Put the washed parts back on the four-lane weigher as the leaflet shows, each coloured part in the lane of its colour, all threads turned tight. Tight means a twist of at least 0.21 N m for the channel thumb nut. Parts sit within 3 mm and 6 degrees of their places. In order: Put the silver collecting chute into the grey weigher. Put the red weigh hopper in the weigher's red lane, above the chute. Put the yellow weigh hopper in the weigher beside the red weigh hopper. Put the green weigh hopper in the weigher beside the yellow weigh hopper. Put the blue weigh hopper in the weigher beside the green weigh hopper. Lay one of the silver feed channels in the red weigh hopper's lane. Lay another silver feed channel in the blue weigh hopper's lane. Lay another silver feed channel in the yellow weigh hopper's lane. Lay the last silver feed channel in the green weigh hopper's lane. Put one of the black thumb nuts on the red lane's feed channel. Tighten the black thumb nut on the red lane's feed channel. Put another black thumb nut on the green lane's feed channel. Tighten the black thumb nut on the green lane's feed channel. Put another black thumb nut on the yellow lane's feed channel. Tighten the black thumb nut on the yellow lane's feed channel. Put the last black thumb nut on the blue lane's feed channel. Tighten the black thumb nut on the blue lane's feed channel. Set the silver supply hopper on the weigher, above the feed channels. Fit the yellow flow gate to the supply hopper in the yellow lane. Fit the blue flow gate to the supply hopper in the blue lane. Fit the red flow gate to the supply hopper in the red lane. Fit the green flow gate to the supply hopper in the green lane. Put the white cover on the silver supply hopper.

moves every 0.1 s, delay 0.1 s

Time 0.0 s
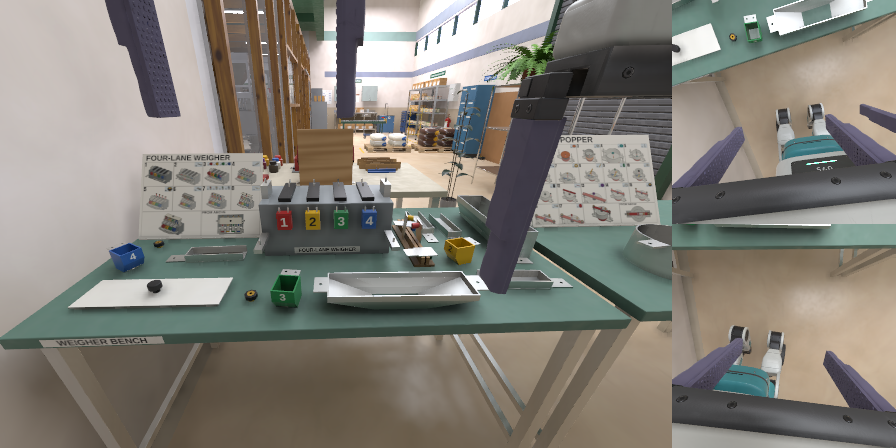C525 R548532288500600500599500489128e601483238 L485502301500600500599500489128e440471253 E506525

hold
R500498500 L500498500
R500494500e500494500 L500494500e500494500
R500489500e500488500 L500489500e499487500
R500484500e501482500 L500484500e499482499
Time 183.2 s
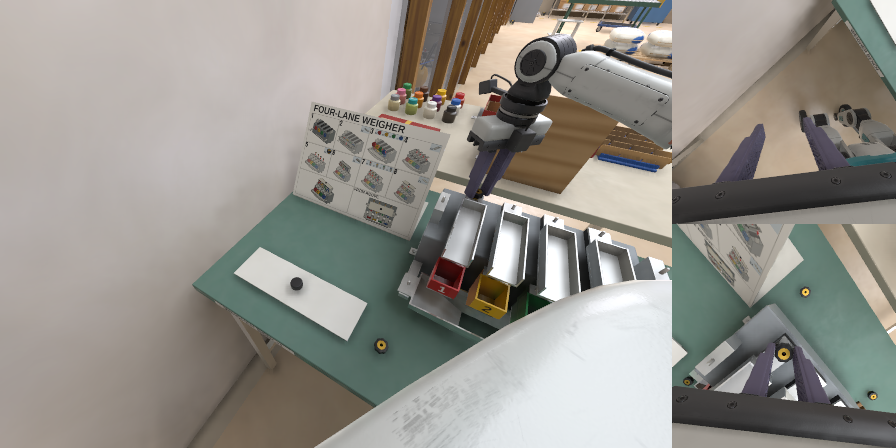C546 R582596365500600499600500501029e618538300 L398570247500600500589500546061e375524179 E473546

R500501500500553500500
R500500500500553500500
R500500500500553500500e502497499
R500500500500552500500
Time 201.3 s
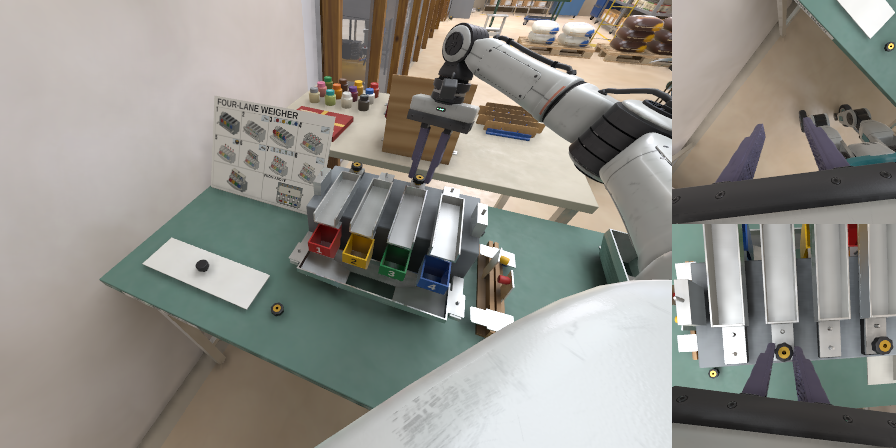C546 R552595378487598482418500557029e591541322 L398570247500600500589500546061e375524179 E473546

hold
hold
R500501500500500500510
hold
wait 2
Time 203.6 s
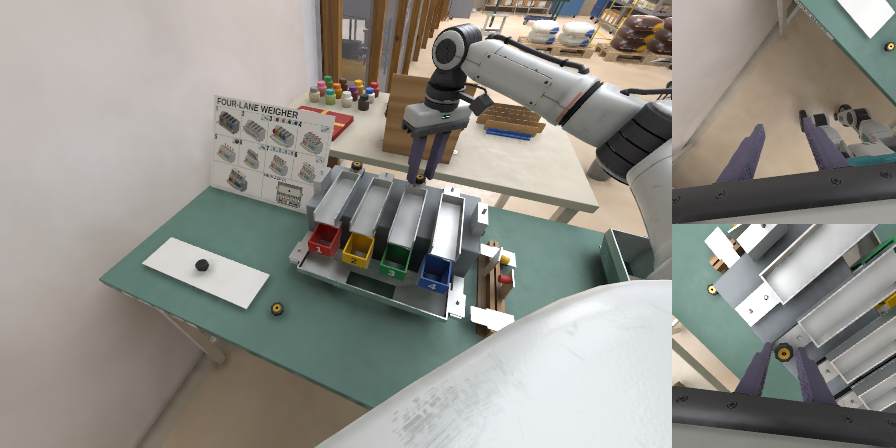C546 R552595378500600500406500466039e597539319 L398570247500600500589500546061e375524179 E473546

hold
R500500500500501500494
hold
R500500500500500500494
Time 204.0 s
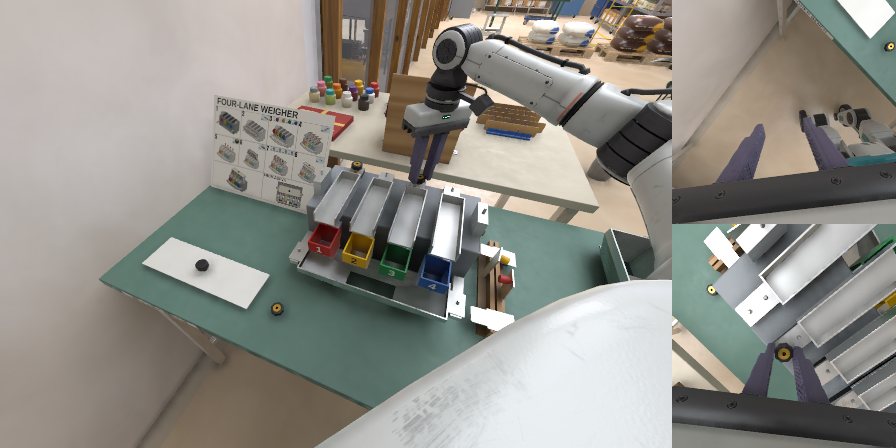C546 R552595378500600500406500466029e597539319 L398570247500600500589500546061e375524179 E473546

hold
R500500500500504500500
R500501500500522500500
R500502500500542500500
R500502500500552500500
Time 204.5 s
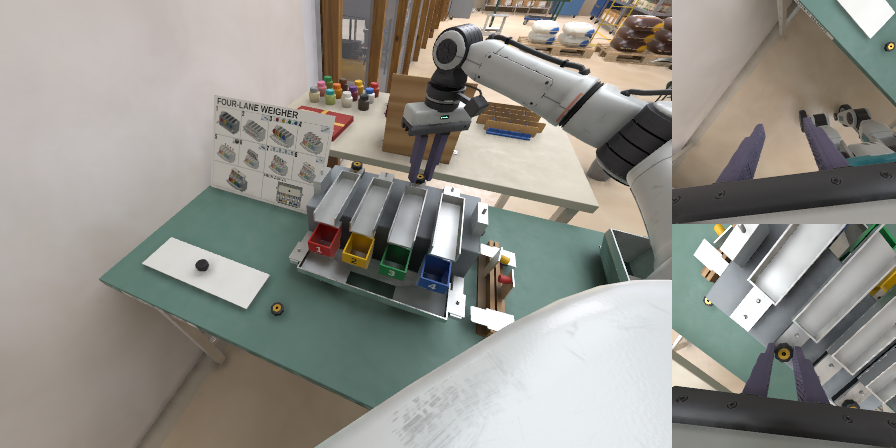C546 R552595378500600500400500498028e597540319 L398570247500600500589500546061e375524179 E473546

R500502500500553500500e500497501
R500502500500553500500
R500502500500554500500
R500502500500554500500
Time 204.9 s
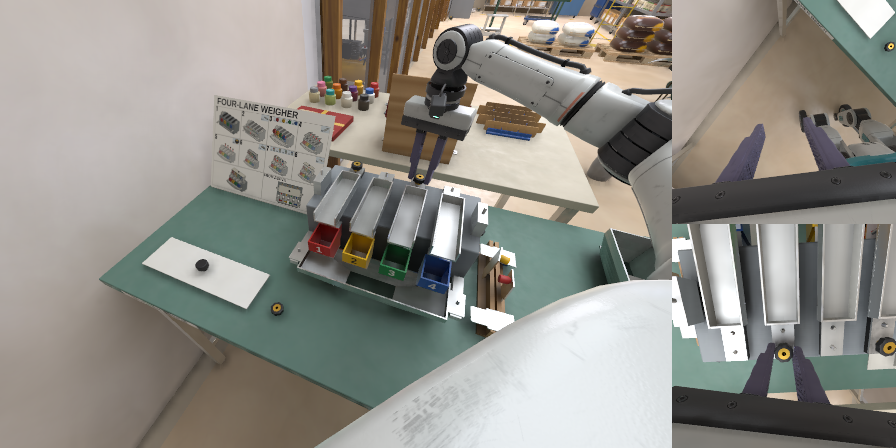C546 R552595378500600500430500571028e597539319 L398570247500600500589500546061e375524179 E473546

R500502500500553500500
R501502500499553500500
R501502500500554500500
R501502500500554500500e500498501
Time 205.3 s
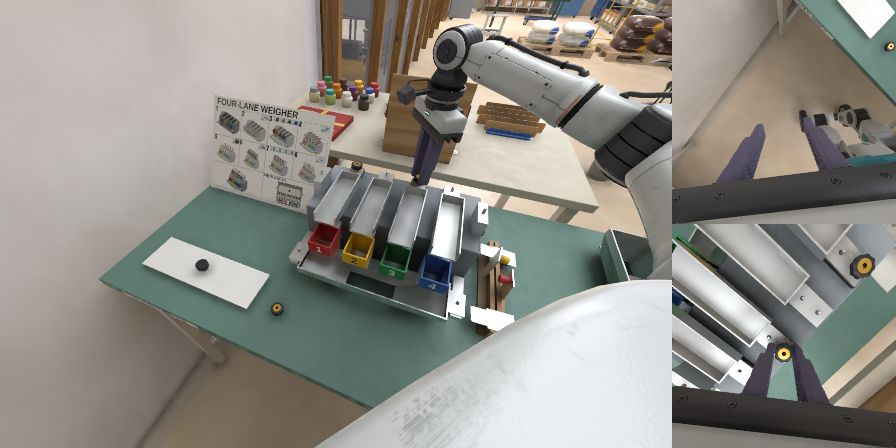C546 R552595378500600500503500600028e597541319 L398570247500600500589500546061e375524179 E473546

R501502500499553500500
R500502500500553500500
R500502500500554500500
R500502500499554500500
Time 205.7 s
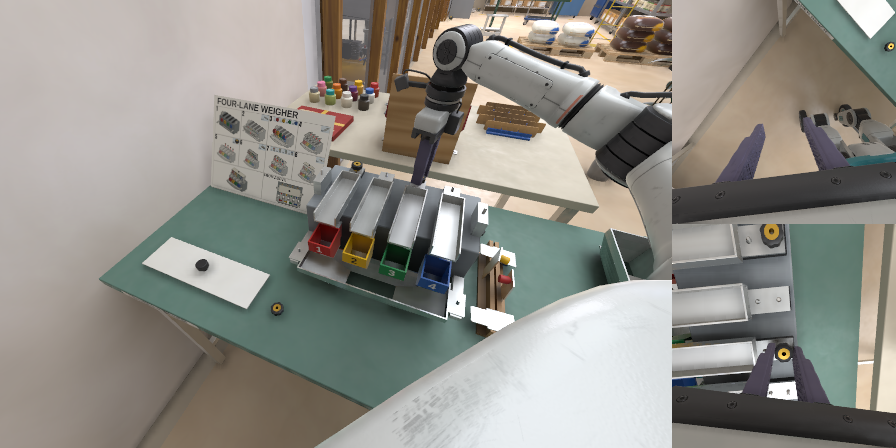C546 R552595378500600501574500567028e597540319 L398570247500600500589500546061e375524179 E473546

R500502500499554500500
R500502500500553500500e501500499
R500502500500553500500
R500502500500554501500
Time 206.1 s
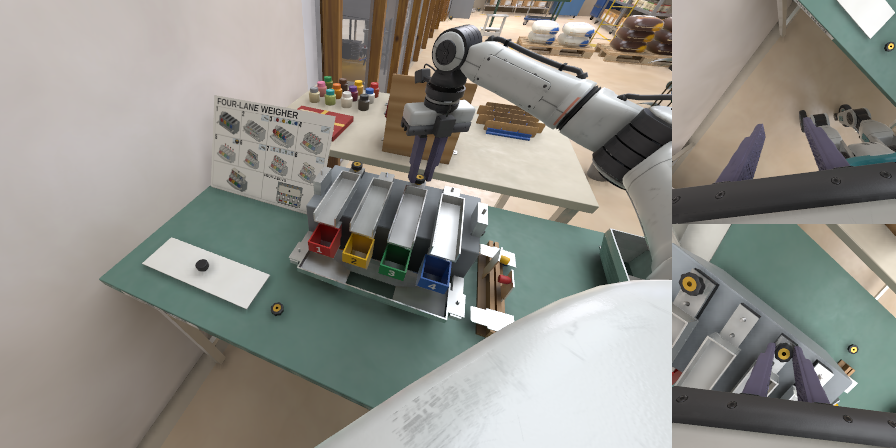C546 R552595378500600500600500493028e597541319 L398570247500600500589500546061e375524179 E473546

R500502500500554501500
R500501500500553500500
R500501500500553500500e501499499
R500501500500554501500
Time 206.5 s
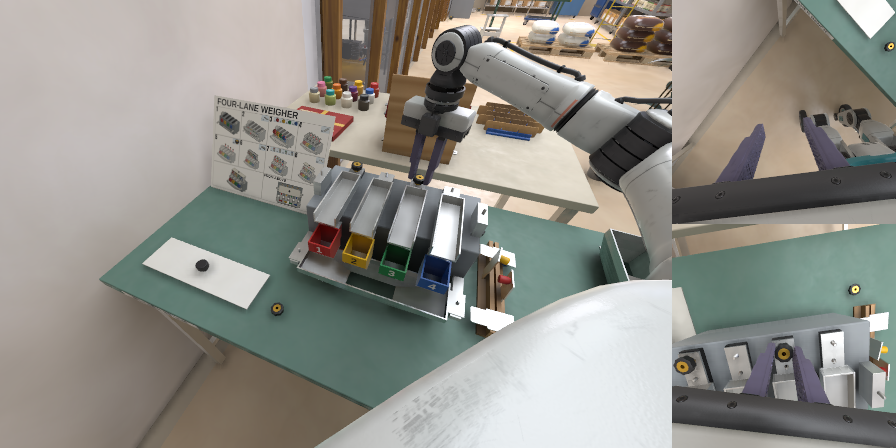C546 R552595378500600500564500423028e596542319 L398570247500600500589500546061e375524179 E473546

R500501500500554500500
R500501500500553500500
R500501500500553500500
R500501500500554500500e501500499
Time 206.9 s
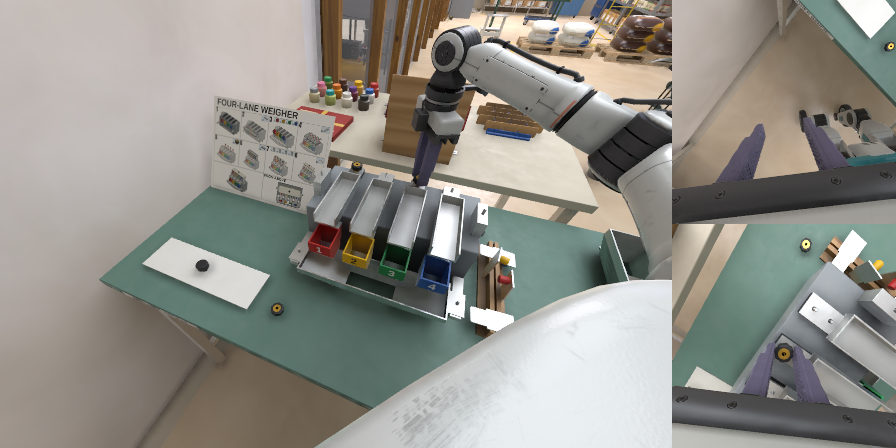C546 R552595378501600500489500401028e596543319 L398570247500600500589500546061e375524179 E473546

R500501500500550500500
R500501500500531500500
R500501500500511500500
hold
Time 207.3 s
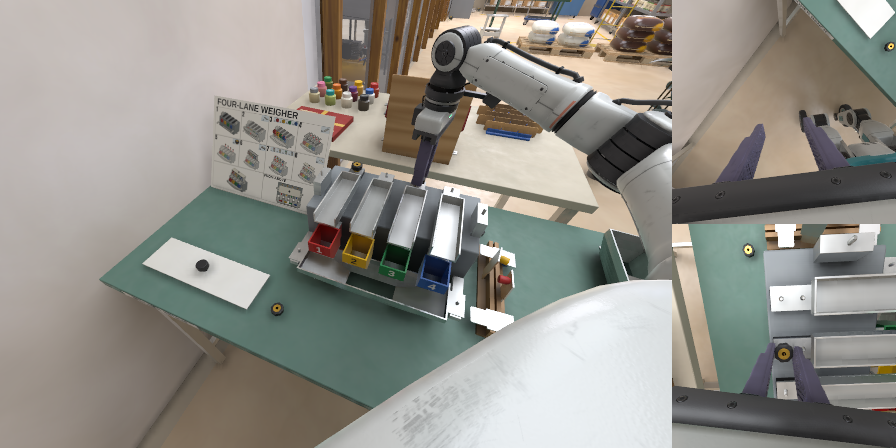C546 R552595378500600500444500417028e596543319 L398570247500600500589500546061e375524179 E473546

hold
R500501500500500500510
R500501500500500500509
hold
hold
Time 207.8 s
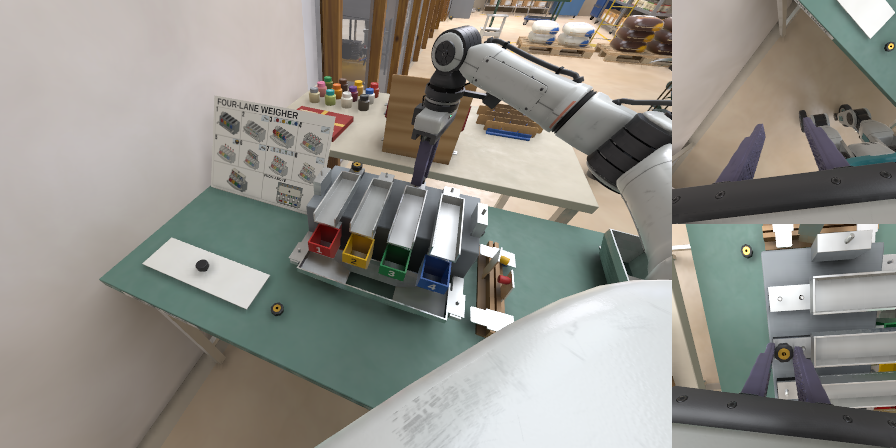C546 R552596378500600500444500417038e596543319 L398570247500600500589500546061e375524179 E473546

R500500500501496500500
R500499500500478500500
R500498500500459500500
R499499501500451500500
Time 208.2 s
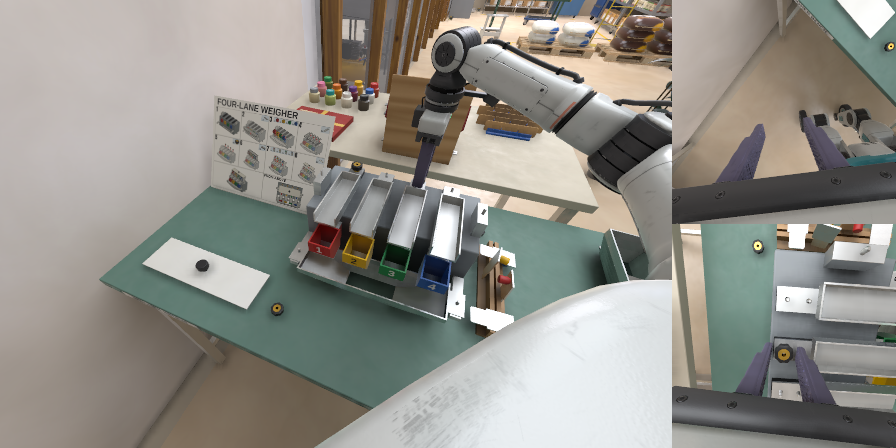C546 R552595378500600500473500404037e596543319 L398570247500600500589500546061e375524179 E473546

R500500501500450500500e501495500
R500500500500450500500
R500499500500450500500
R500500500500449500500
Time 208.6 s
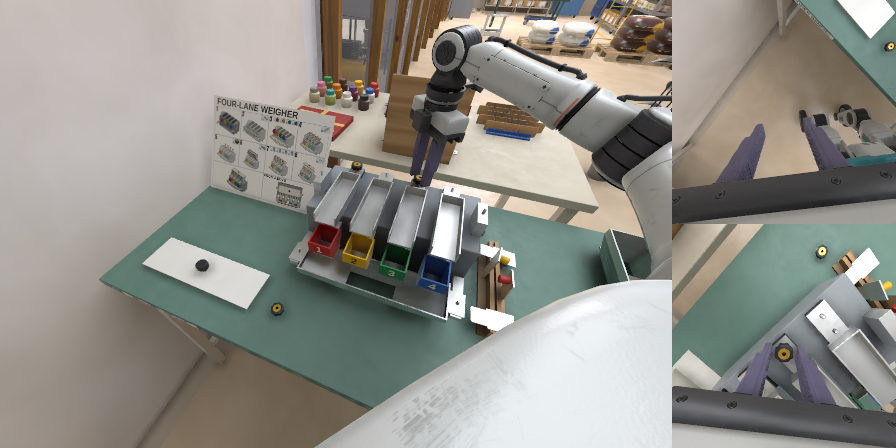C546 R552595378500600500546500411037e597541319 L398570247500600500589500546061e375524179 E473546

R500501500500449500500
R500500500500449500500
R500500500500449500500
R500500500500450500500
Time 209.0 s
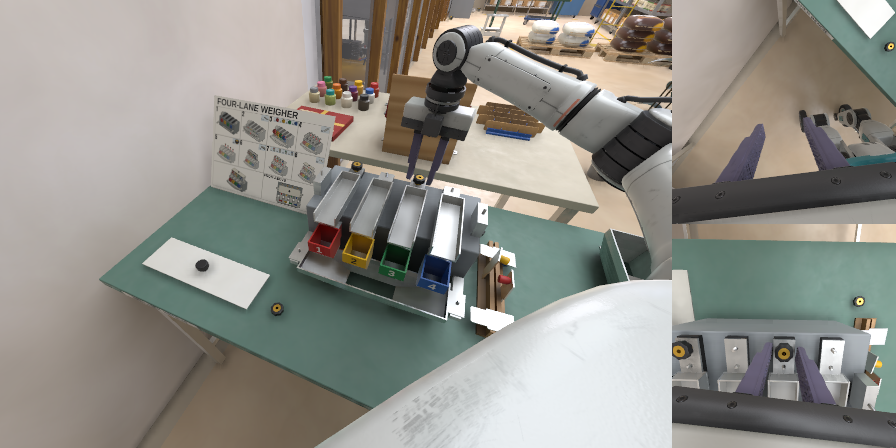C546 R552595378500600501595500468037e597542319 L398570247500600500589500546061e375524179 E473546

R500500500500450500500e500495501
R500500500500450500500
R500500500500450500500
R500500500500449499500
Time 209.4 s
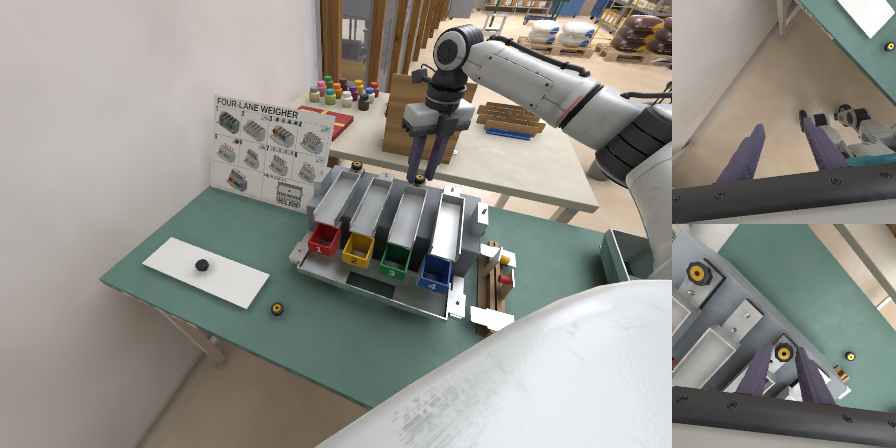C546 R552595378499600500591501542037e597541319 L398570247500600500589500546061e375524179 E473546

R500500500500449499500
R500500500500449500500
R500500500500450500500
R501500500500450500500e501498499
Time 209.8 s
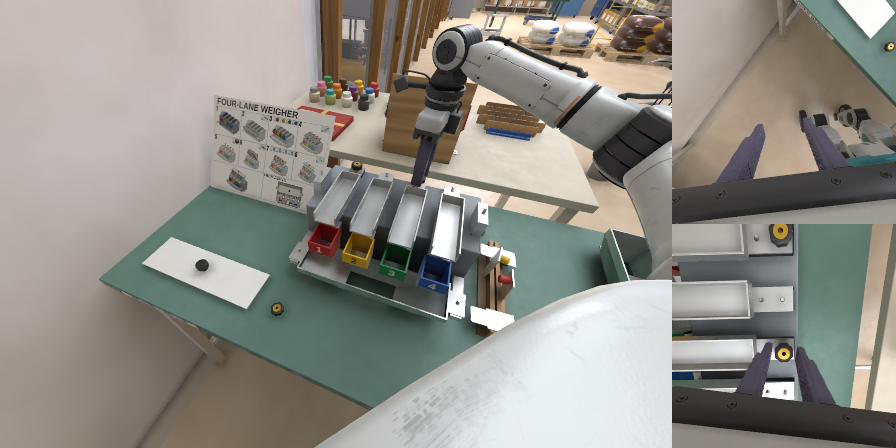C546 R552595378500600500536500593037e597541319 L398570247500600500589500546061e375524179 E473546

R500500500500449500500
R500501500500449500500
R500501500500450500500
R500500500500450500500
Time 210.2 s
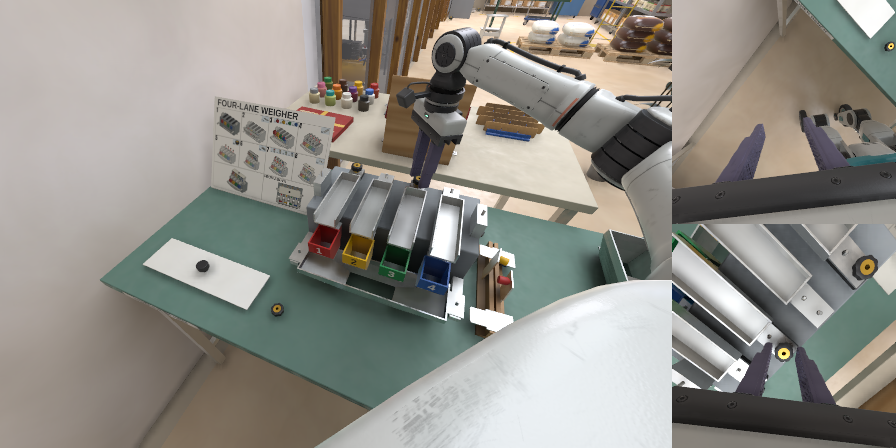C546 R552596378500600499462501592037e596541319 L398571247500600500589500546061e375525178 E473546

R500499500500449500500e501495500
R500499500500449500500
R500499500500453500500
R500500500500471500500
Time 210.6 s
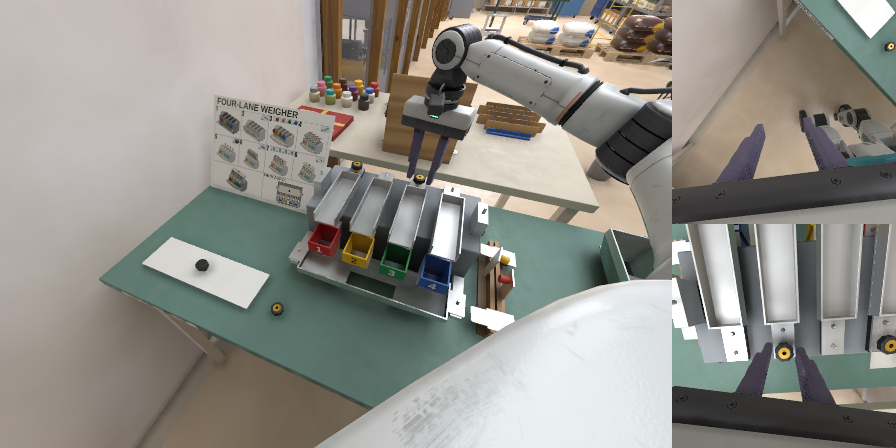C546 R552595378500600499409501542037e596539319 L398570247500600500589500546061e375524179 E473546

R500501500500490500500
hold
hold
R500500500500500500494
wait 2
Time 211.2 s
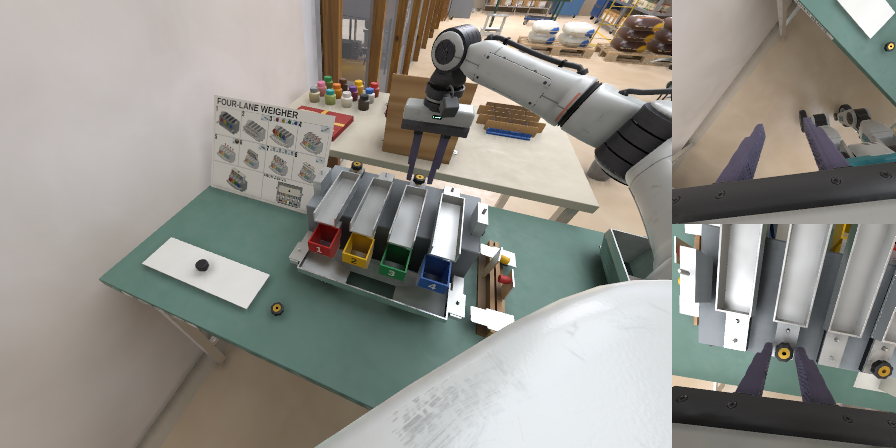C546 R552595378500600499406501533037e596539319 L398570247500600500589500546061e375524179 E473546

hold
R500500500500500500494
hold
R500500500500504500500
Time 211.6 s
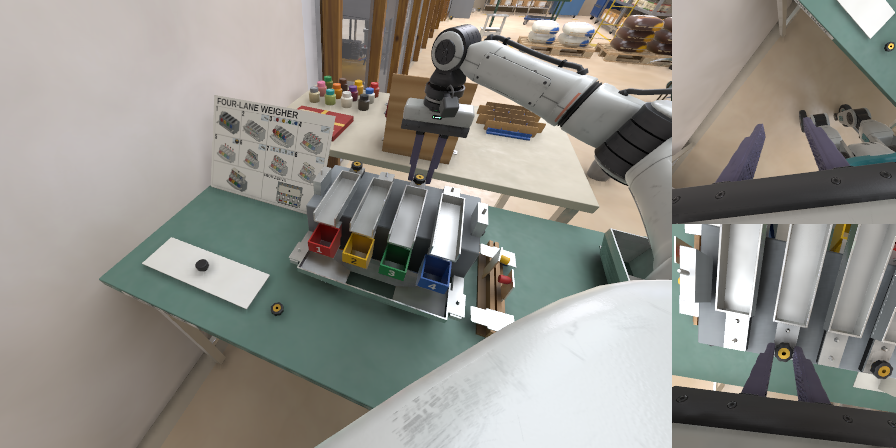C546 R552595378500600499406501533029e596539319 L398570247500600500589500546061e375524179 E473546

R500500500500521500494
R500501500500540500500
R500501500500549500500
R500501500500550500500
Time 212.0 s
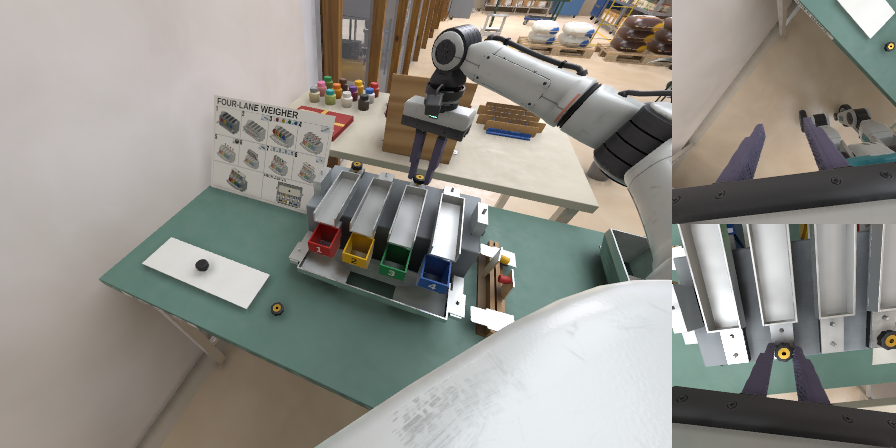C546 R552595378500600499433501575029e596540319 L398570247500600500589500546061e375524179 E473546

R500501500500551500500e502500498
R500501500500551500500
R500501500500550500500
R500501500500550500500
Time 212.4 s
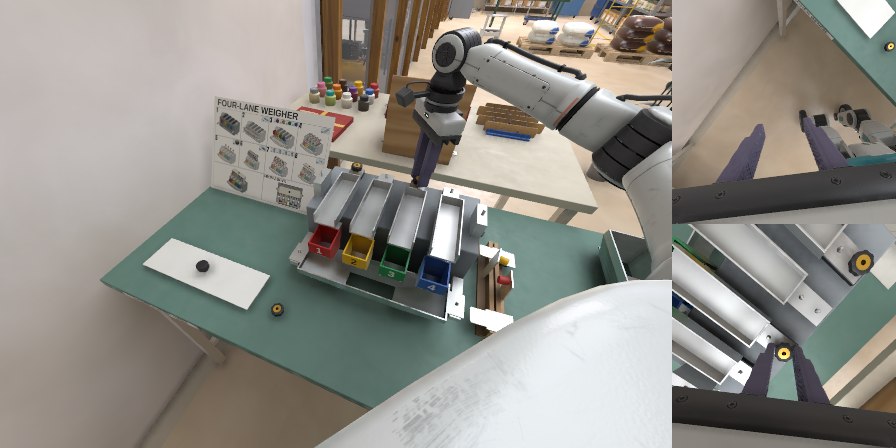C546 R552596378500600499503501600029e597541319 L398571247500600500589500546061e375525179 E473546

R500501500500551500500e501499500
R500501500500551500500
R500501500500551500500
R500501500500551500500
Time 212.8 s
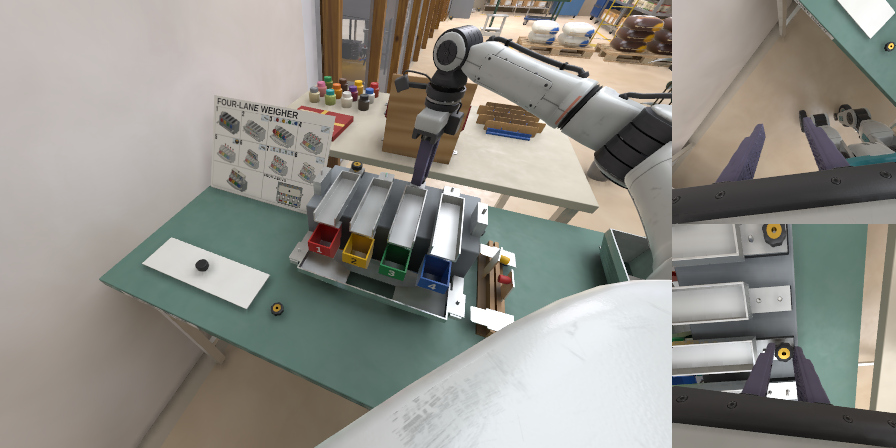C546 R552595378499600500572501570029e597541319 L398570247500600500589500546061e375524179 E473546

R500501500500550500500
R500500500500550500500e500500500
R500500500500551500500
R500500500500551500500
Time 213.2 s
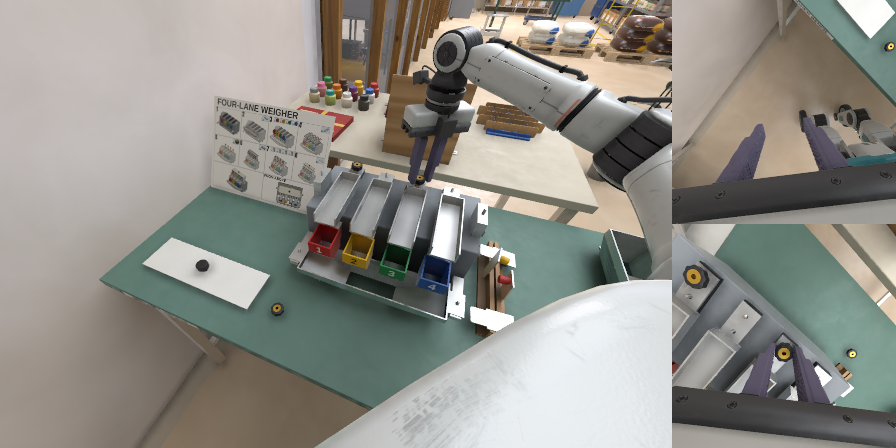C546 R552596378500600500600500501029e597542319 L398570247500600500589500546061e375524179 E473546

R500500500500551500500
R500500500500550500500e500497501
R500500500500550500500
R500500500500551500500
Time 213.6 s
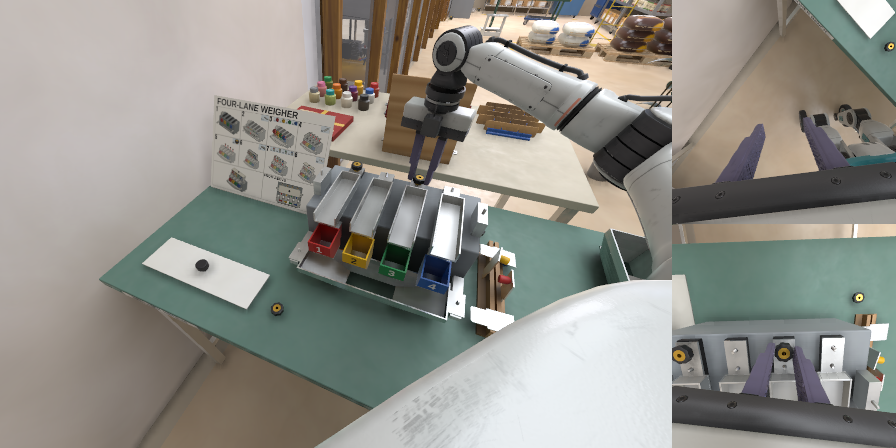C546 R552595378500600501573500432029e597541319 L398569247500600500589500546061e375524179 E473546

R501500500500551500500
R501500500500551500500
R501500500500551500500
R501500500500550500500
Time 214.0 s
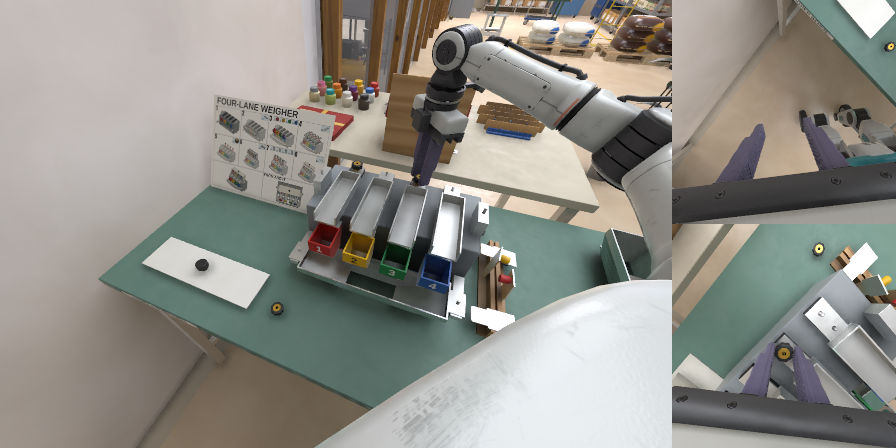C546 R552595378500600500505500400029e597542319 L398569247500600500589500546061e375524179 E473546

R501500500500550500500e499498501
R501500500500547500500
R501500500500530500500
R501500500500511500500
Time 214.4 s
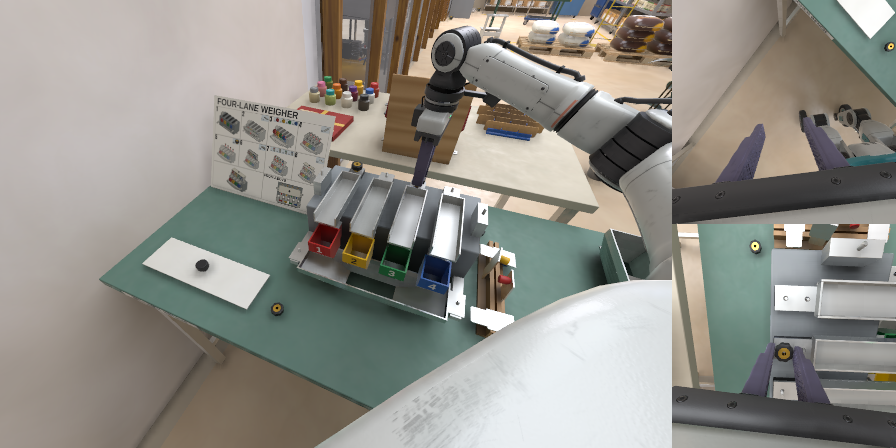C546 R552596378501600500446500416029e596542319 L398570247500600500589500546061e375524179 E473546

hold
hold
R501500500500500500510
R501500500500500500508
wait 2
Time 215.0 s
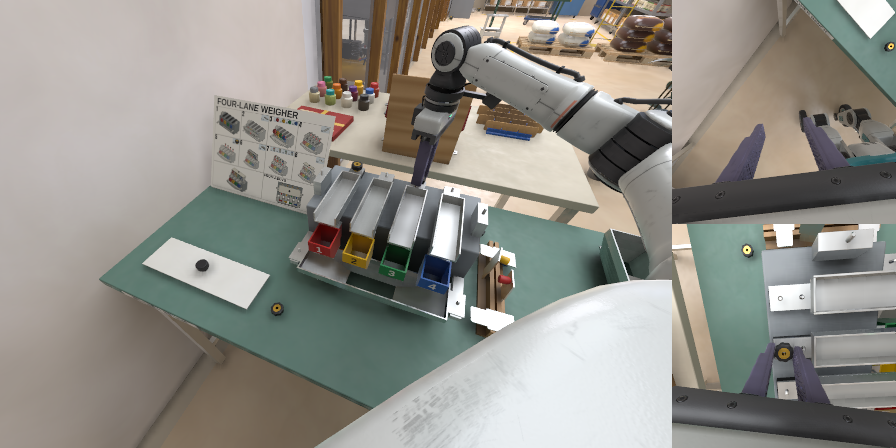C546 R552596378501600500444501417037e596542319 L398570247500600500589500546061e375524179 E473546

hold
R499500500
R499500500500488500500
R499500500500467500500
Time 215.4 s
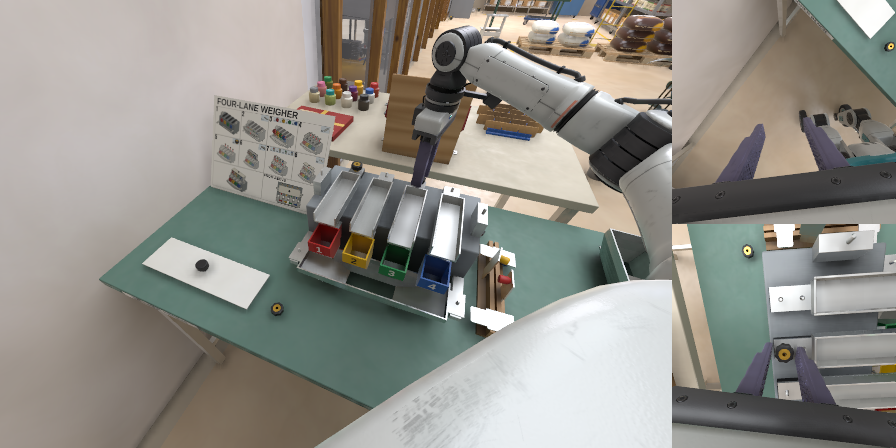C546 R552596378501600500446501416037e596542319 L398570247500600500589500546061e375524179 E473546

R500500500500453500500
R500500500500448500500
R500500500500448500500
R500500500500448500500e501496500
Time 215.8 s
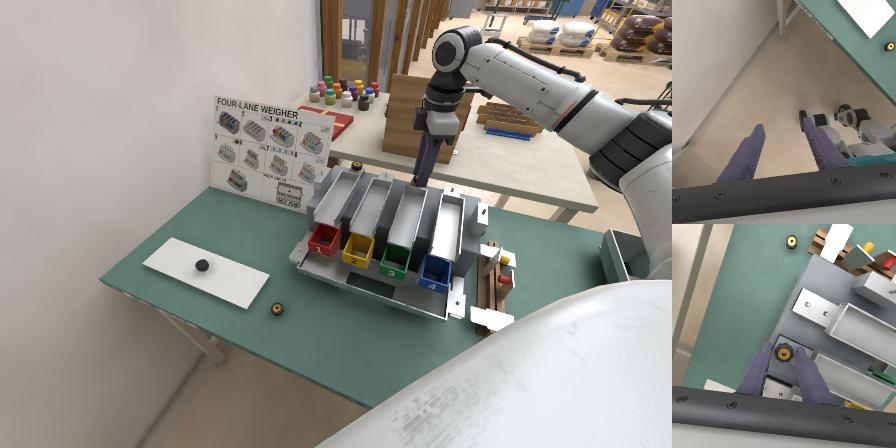C546 R552596378500600501512501401037e597543319 L398570247500600500589500546061e375524179 E473546

R500500500500448500500
R500499500500448500500
R500500500500448500500
R500500500500448500500
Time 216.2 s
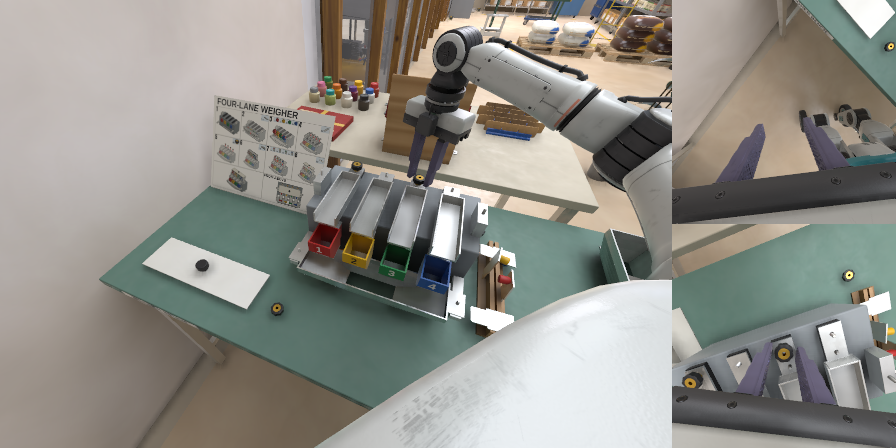C546 R552595378500600501579501438037e597542319 L398570247500600500589500546061e375524179 E473546

R500500500500448499500
R500500500500448499500e500497500
R500500500500448500500
R500500500500448500500
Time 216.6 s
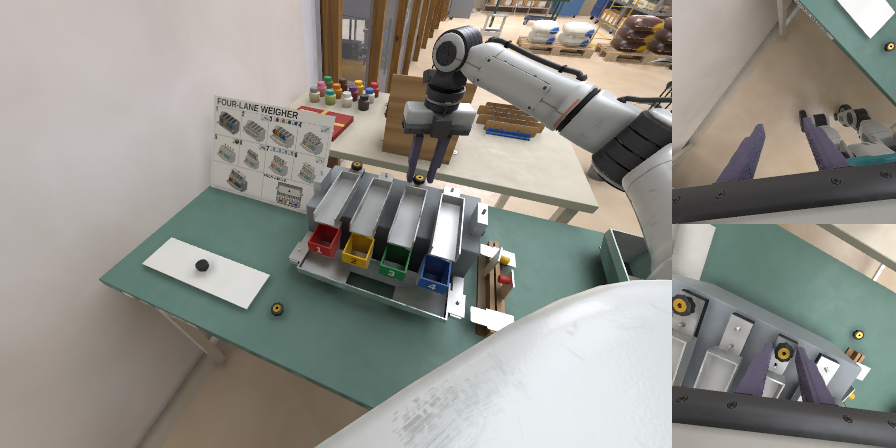C546 R552596378500600501599500512037e597541319 L398570247500600500589500546061e375524179 E473546

R500500500500448500500
R500500500500448500500
R500500500500448500500e500498500
R500500500500448499500
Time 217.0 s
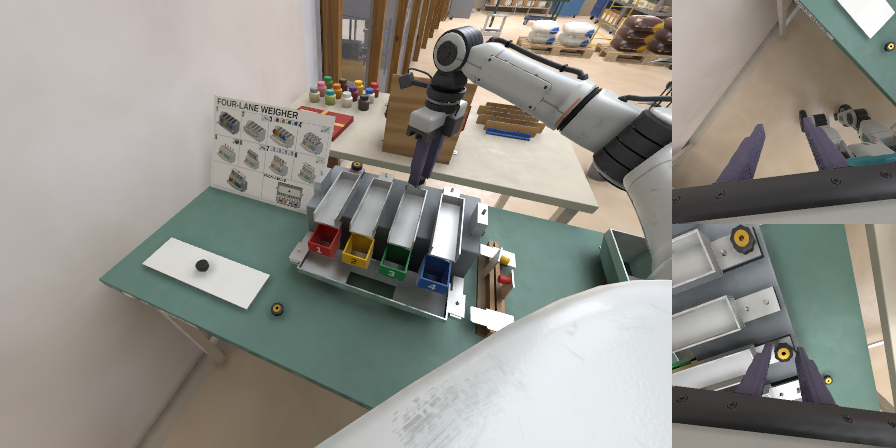C546 R552596378499600500562500579037e597541319 L398570247500600500589500546061e375524179 E473546

R500500500500448500500
R500500500500448500500
R500500500500448500500e501496500
R500500500500448500500
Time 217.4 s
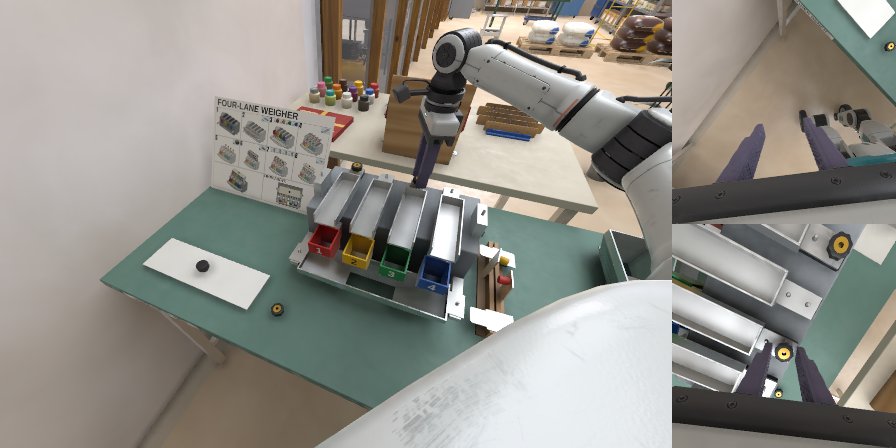C546 R552596378500600499488500599037e597541319 L398570247500600500589500546061e375525179 E473546

R501499500500448500500
R500499500501448500500
R500501500501448500500
R500501500500448500500
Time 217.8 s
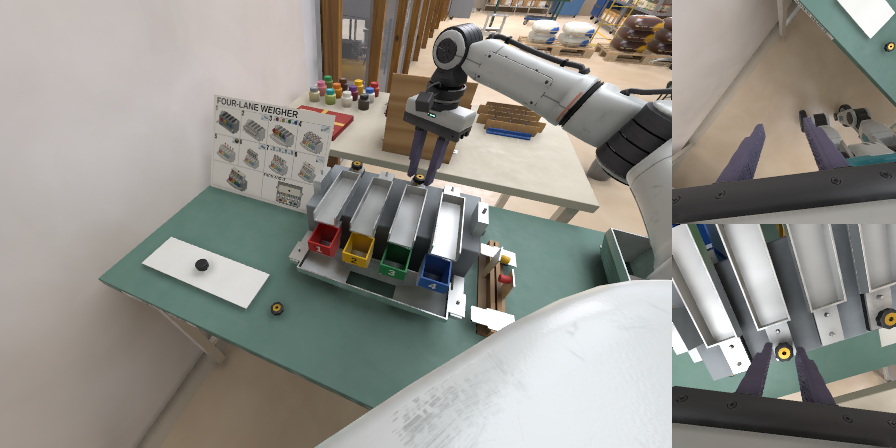C546 R552595378500600500421500562037e597540319 L398569247500600500589500546061e375524179 E473546

R500500500500448500500
R500500500500448500500e500495501
R500500500500460500500
R500499500500481500500
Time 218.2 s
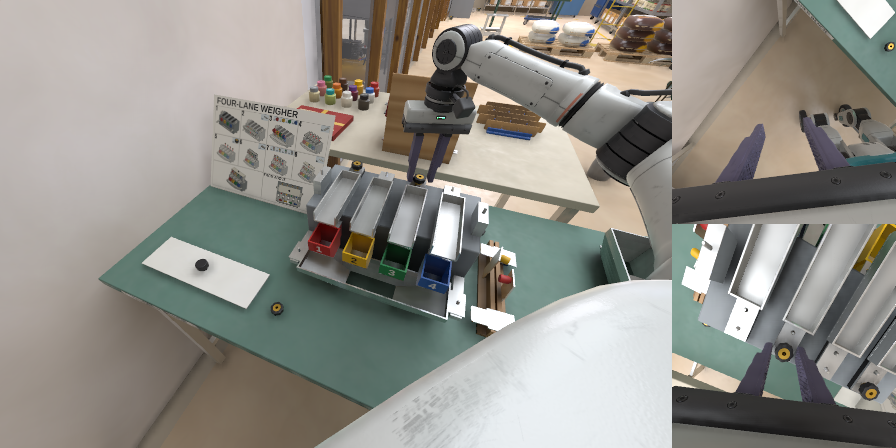C546 R552595378500600500401500490037e597538319 L398569247500600500589500546061e375524179 E473546

R500500500
hold
hold
R500500500500500500494
hold
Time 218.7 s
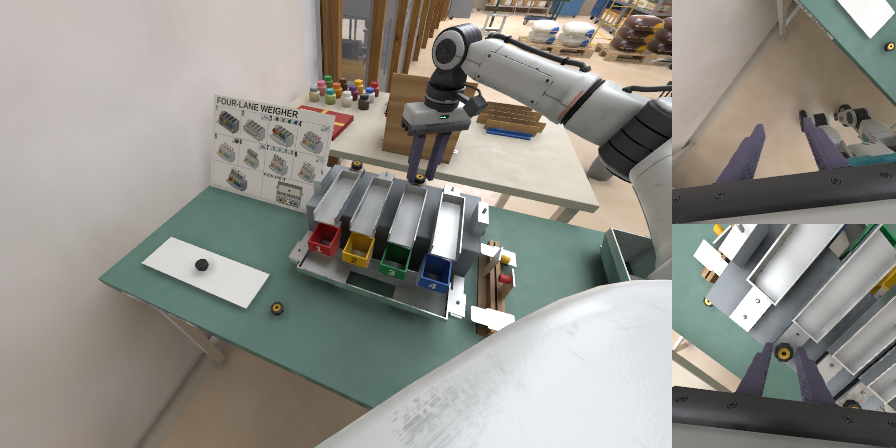C546 R552595378500600500402500481037e597538319 L398569247500600500589500546061e375524179 E473546

hold
R500500500500500500494
hold
R500500500500500500494
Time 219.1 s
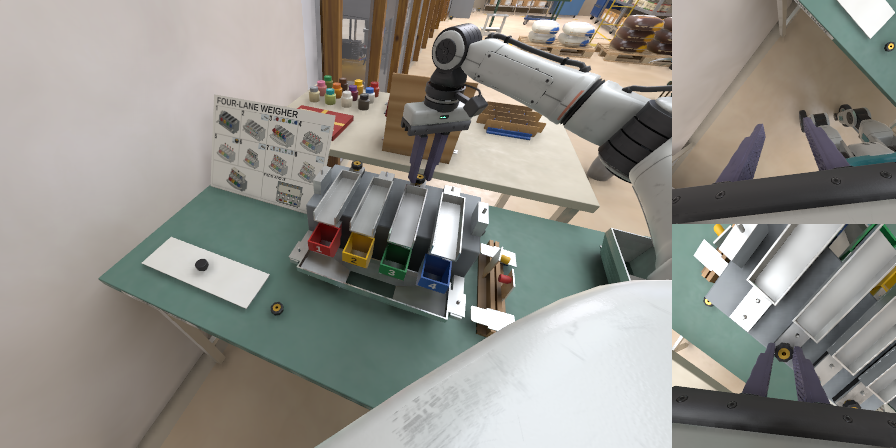C546 R552595378500600500402500480029e597538319 L398569247500600500589500546061e375524179 E473546

R500500500500512500500
R500501500500533500500
R500501500500547500500
R500501500500551500500
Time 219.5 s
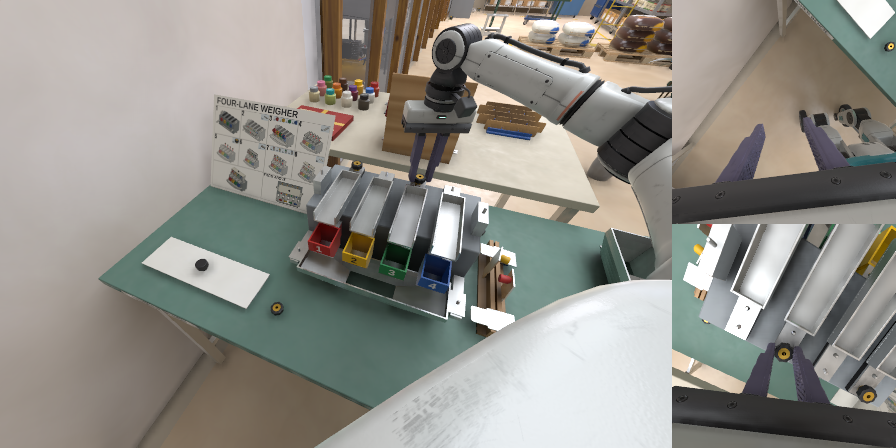C546 R552595378500600500402500522028e597539319 L398569247500600500589500546061e375524179 E473546

R500501500500552500500
R500501500500552500500
R500501500500552500500e501500499
R500501500500552500500
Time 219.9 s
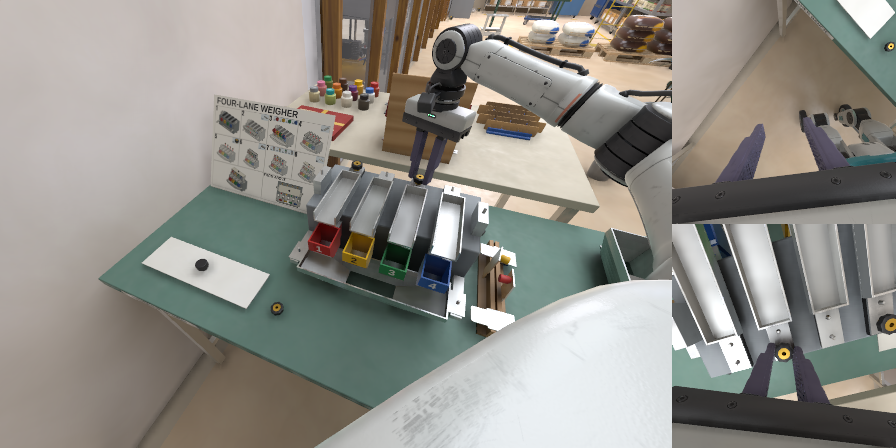C546 R552595378500600500446500584028e597540319 L398570247500600500589500546061e375524179 E473546

R500501500500552500500
R500501500500552500500
R500501500500552500500e501500499
R500501500500552500500
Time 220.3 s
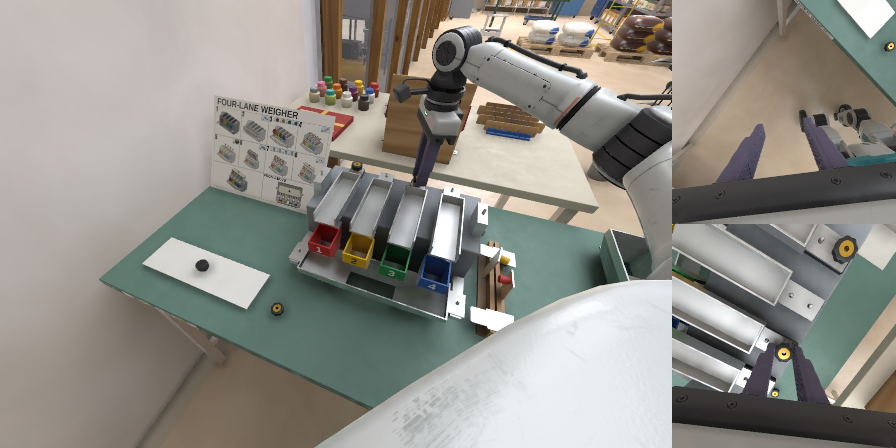C546 R552596378500600500522500598028e597541319 L398570247500600500589500546061e375524179 E473546

R500501500500552500500
R500501500500552500500
R500501500500552500500e501498500
R500501500500552500500
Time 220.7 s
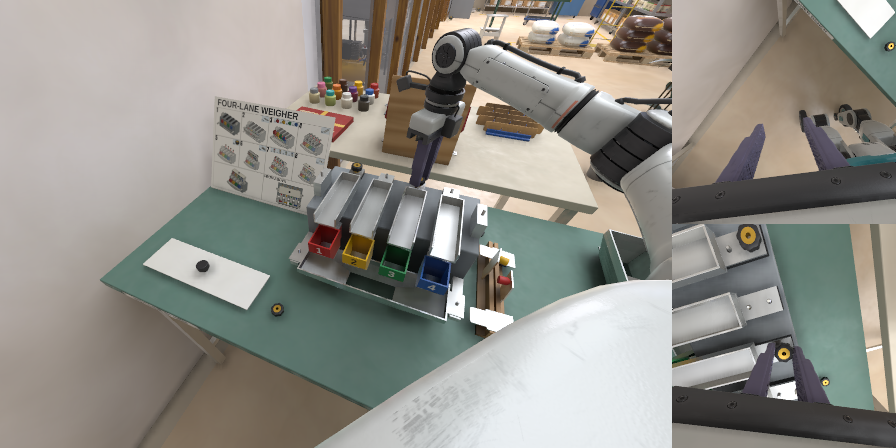C546 R552596378500600500584500554028e597541319 L398570247500600500589500546061e375524179 E473546

R500501500500553500500
R500501500500552500500
R500501500500552500500
R500501500500552500500
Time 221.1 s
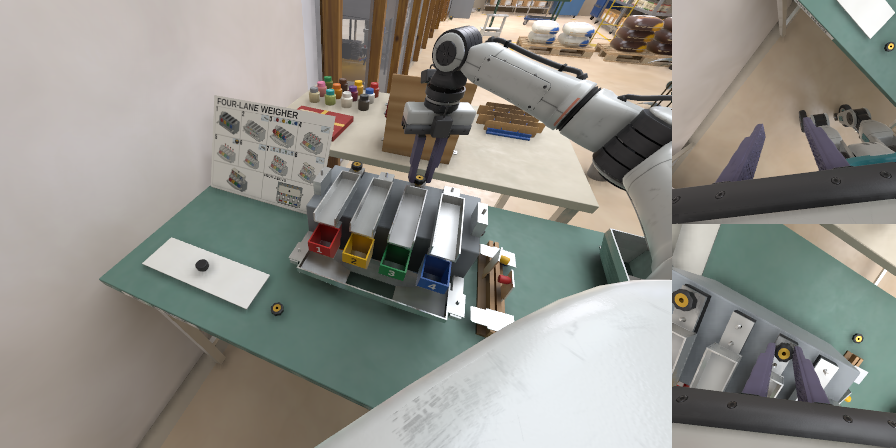C546 R552596378500600500598500478028e597541319 L398570247500600500589500546061e375524179 E473546

R500501500500552500500
R500501500500552500500e500499500
R500501500500552500500
R500501500500552500500
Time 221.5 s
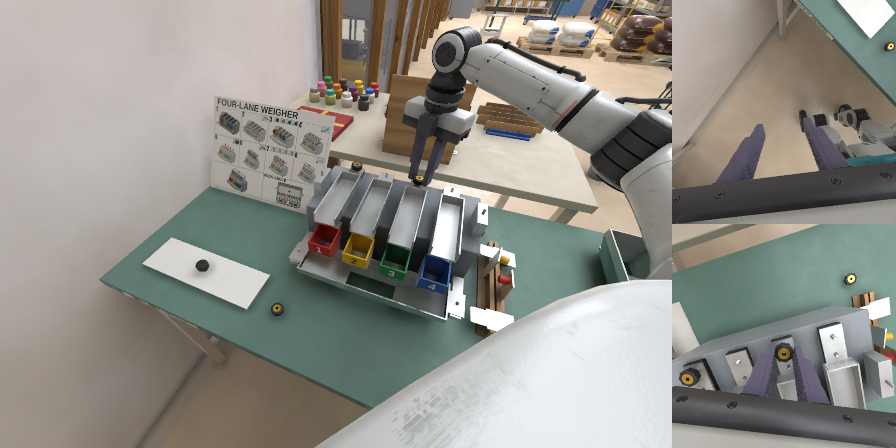C546 R552596378500600500554500416028e597542319 L398570247500600500589500546061e375524179 E473546

R500501500500552500500
R500501500500552500500
R500501500500552500500e500500500
R500501500500552500500
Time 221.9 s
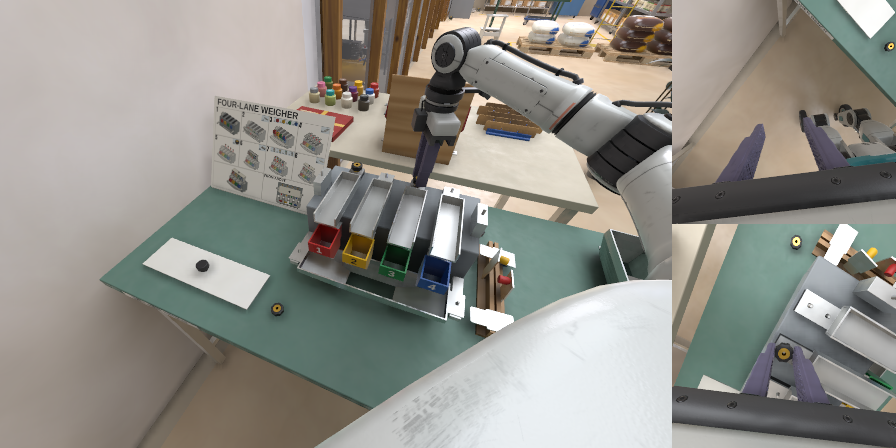C546 R552596378500600500478500402028e596543319 L398570247500600500589500546061e375524179 E473546

R500501500500541500500
R500500500500520500500
hold
hold
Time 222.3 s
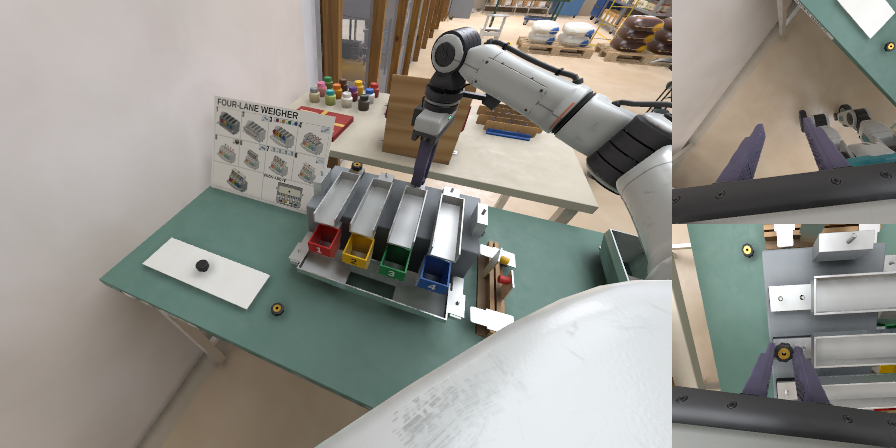C546 R552596378500600500444500417028e596543319 L398570247500600500589500546061e375524179 E473546

R500500500500500500510
R500500500500500500509
hold
hold
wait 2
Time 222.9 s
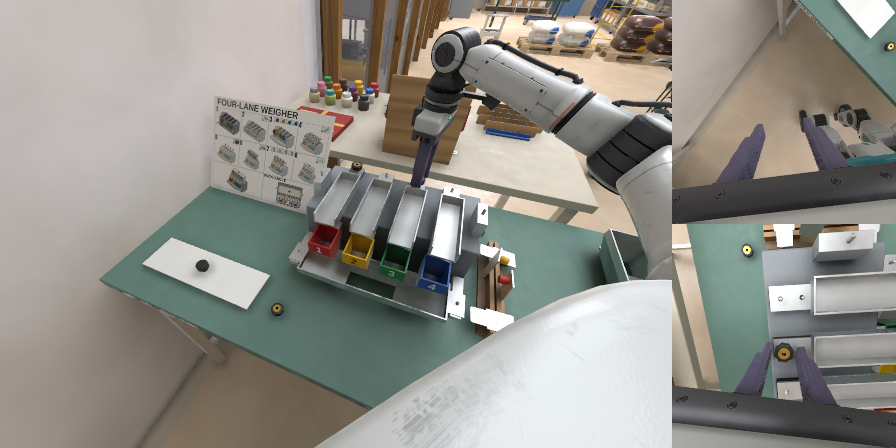C546 R552596378500600500444500417037e596543319 L398570247500600500589500546061e375524179 E473546

R500500500500496500500
R500500500500478500500
R500500500500459500500e501496500
R500500500500450500500
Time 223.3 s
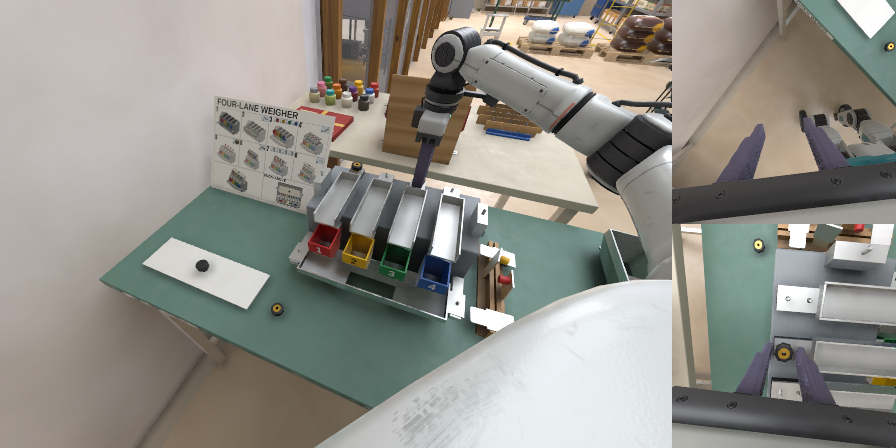C546 R552596378500600500473500404037e596542319 L398570247500600500589500546061e375524179 E473546

R500500500500448500500
R500500500500448500500
R500500501500448500500
R500500501500448500500
